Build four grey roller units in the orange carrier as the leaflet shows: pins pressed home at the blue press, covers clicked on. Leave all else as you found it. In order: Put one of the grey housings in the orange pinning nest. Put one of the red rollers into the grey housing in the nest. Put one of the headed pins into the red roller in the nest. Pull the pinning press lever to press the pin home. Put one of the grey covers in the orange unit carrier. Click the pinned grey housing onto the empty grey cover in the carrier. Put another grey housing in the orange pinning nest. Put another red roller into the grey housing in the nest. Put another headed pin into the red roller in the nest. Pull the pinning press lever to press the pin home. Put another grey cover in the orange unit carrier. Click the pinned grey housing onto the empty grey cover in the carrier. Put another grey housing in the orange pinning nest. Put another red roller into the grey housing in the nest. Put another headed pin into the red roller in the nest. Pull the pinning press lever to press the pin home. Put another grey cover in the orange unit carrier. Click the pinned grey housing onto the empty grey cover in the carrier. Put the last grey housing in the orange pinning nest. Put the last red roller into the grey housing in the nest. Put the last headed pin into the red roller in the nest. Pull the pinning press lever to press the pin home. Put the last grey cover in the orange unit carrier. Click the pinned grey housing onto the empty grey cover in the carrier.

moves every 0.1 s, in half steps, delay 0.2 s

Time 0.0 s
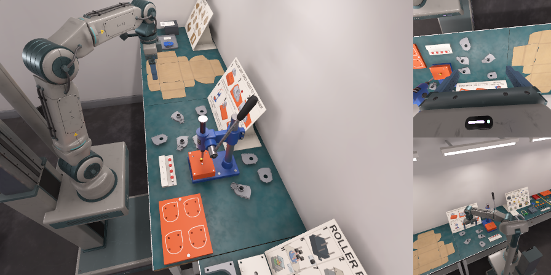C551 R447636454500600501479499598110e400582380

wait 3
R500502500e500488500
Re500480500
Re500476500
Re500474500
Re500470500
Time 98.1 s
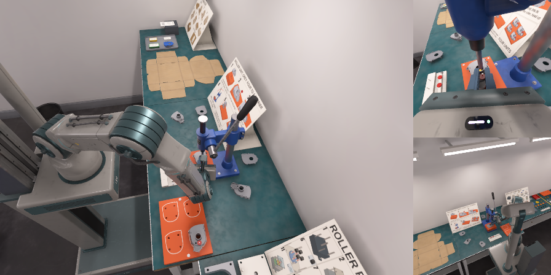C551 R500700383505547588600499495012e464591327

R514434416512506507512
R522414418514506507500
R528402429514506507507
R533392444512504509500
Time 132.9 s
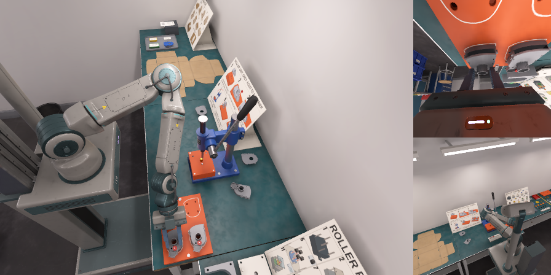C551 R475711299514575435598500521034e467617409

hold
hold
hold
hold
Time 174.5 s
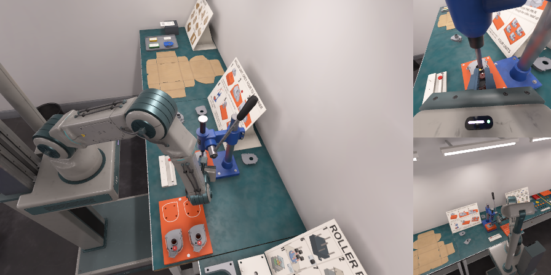C551 R500700383505545589600500495012e469591341

hold
hold
hold
hold
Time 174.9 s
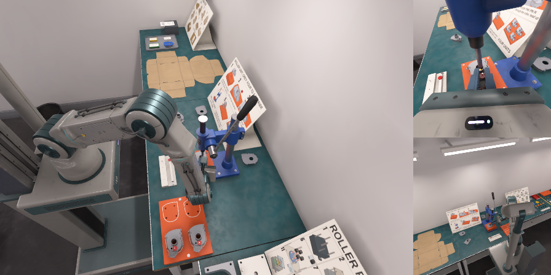C551 R500700383505545589600500495012e469591341

hold
hold
hold
hold
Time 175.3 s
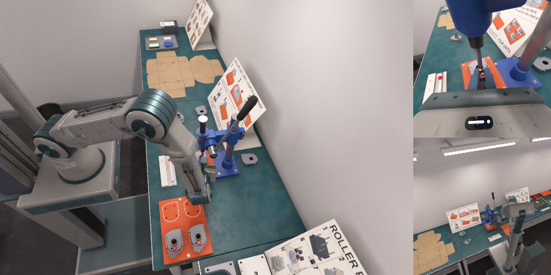C551 R500700383505545589600500495012e469591341

hold
hold
hold
hold
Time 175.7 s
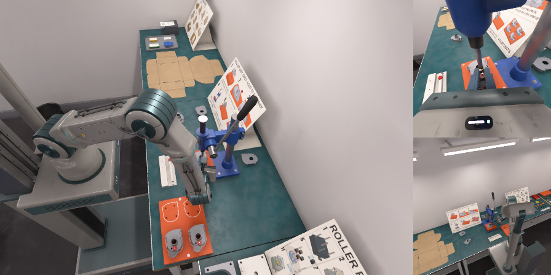C551 R500700383505545589600500495012e469591341

hold
hold
hold
hold
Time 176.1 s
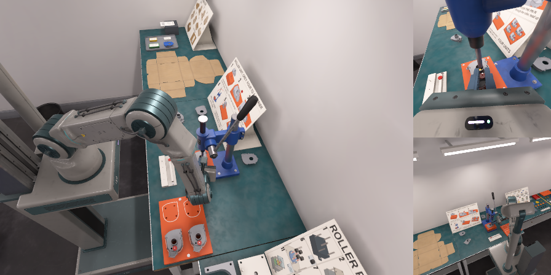C551 R500700383505545589600500495012e469591341

hold
hold
hold
hold
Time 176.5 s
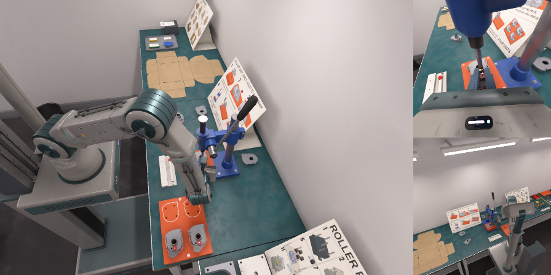C551 R500700383505545589600500495012e469591341

hold
hold
hold
hold
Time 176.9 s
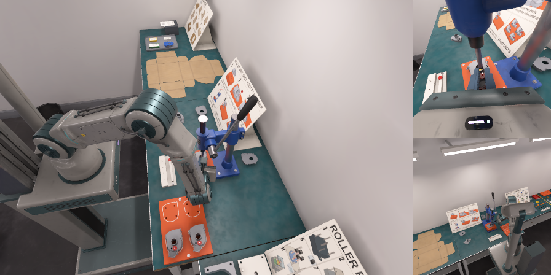C551 R500700383505545589600500495012e469591341

hold
hold
hold
hold
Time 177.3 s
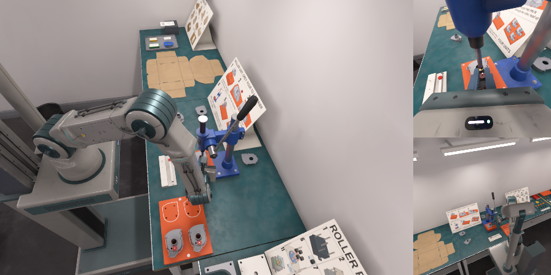C551 R500700383505545589600500495012e469591341

hold
hold
hold
hold
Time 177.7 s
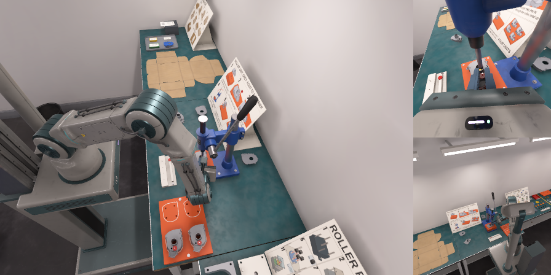C551 R500700383505545589600500495012e469591341

hold
hold
hold
hold
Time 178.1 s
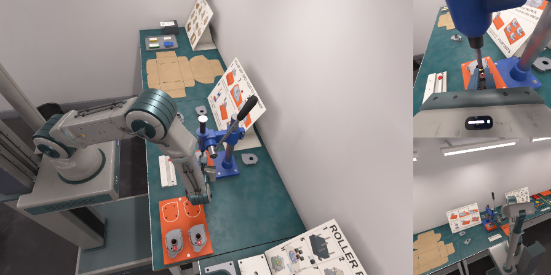C551 R500700383505545589600500495012e469591341

hold
hold
hold
hold
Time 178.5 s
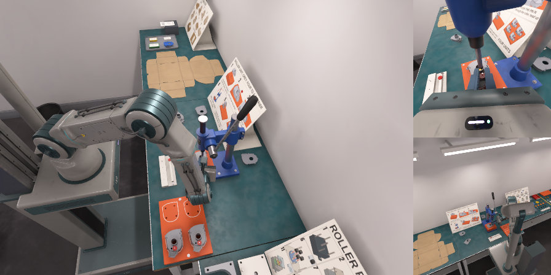C551 R500700383505545589600500495012e469591341

hold
hold
hold
hold
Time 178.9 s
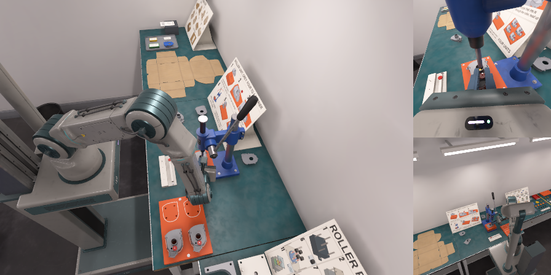C551 R500700383505545589600500495012e469591341

hold
hold
hold
hold
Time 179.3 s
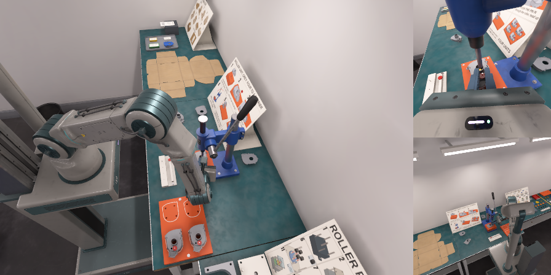C551 R500700383505545589600500495012e469591341

hold
hold
hold
hold
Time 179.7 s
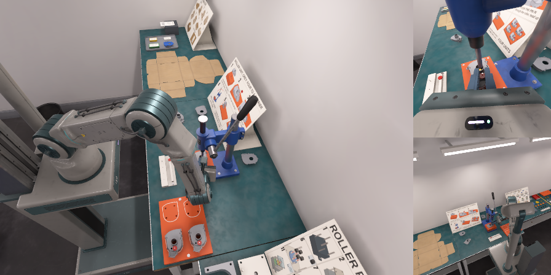C551 R500700383505545589600500495012e469591341

hold
hold
hold
hold
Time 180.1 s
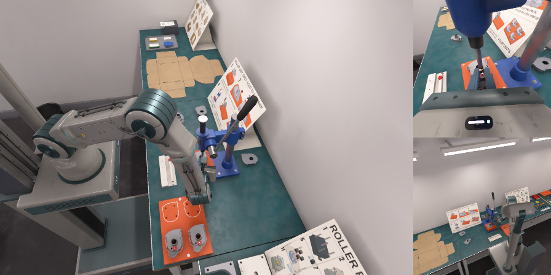C551 R500700383505545589600500495012e469591341

hold
hold
hold
hold
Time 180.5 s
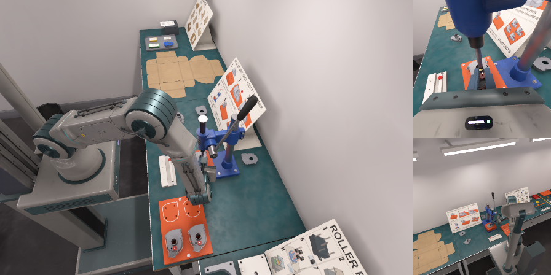C551 R500700383505545589600500495012e469591341

hold
hold
hold
hold
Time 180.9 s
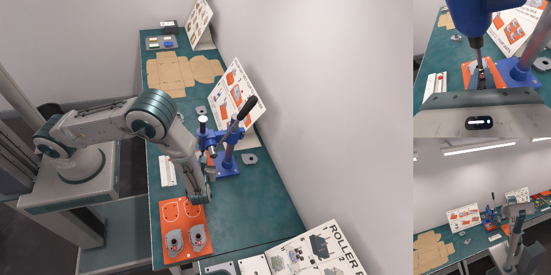C551 R500700383505545589600500495012e469591341

hold
hold
hold
hold
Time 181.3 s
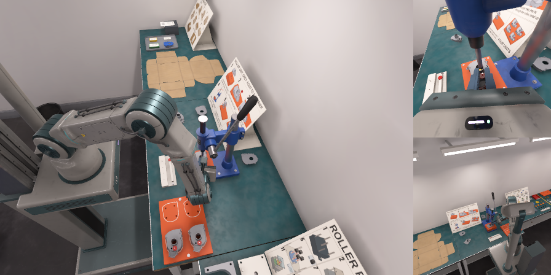C551 R500700383505545589600500495012e469591341

hold
hold
hold
hold
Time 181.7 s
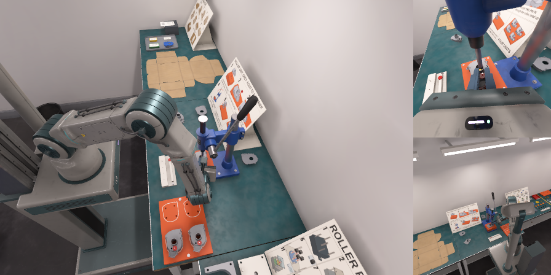C551 R500700383505545589600500495012e469591341

hold
hold
hold
hold
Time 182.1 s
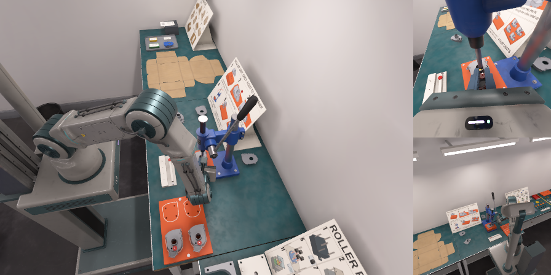C551 R500700383505545589600500495012e469591341

hold
hold
hold
hold
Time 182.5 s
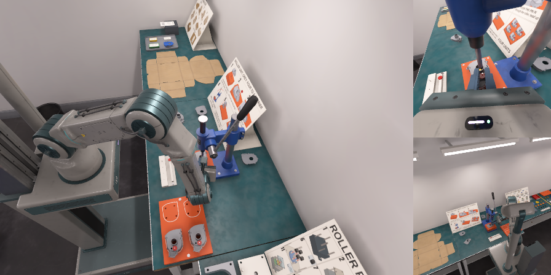C551 R500700383505545589600500495012e469591341

hold
hold
hold
hold
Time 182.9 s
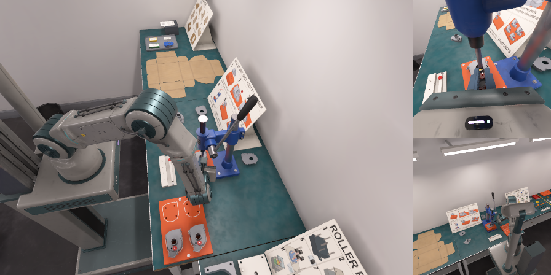C551 R500700383505545589600500495012e469591341

hold
hold
hold
hold
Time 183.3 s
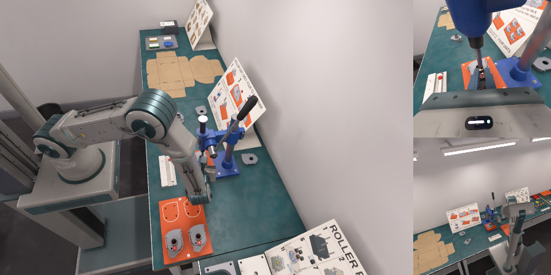C551 R500700383505545589600500495012e469591341

R497492473
R497482444502500501511
R507456424508506503500
R515432418512510507512
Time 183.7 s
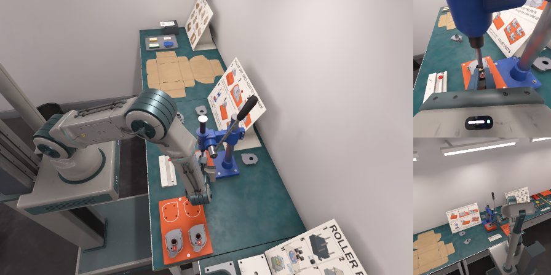C551 R500700382505545589600500495012e469590340

R524412424514508507500
R533398435514506507507
R538390450512502509500e474462497
R537384463508498507505
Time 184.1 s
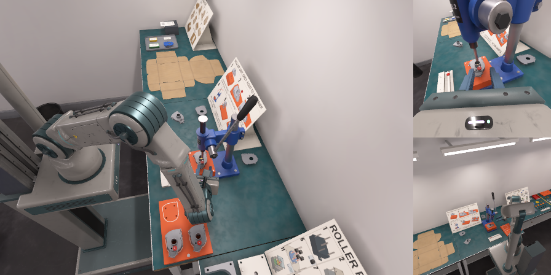C551 R502688366508540591599503490035e463585332

R540382472504494506500
R541382475502492507504
R543382482502490507500
R545382489502490507503
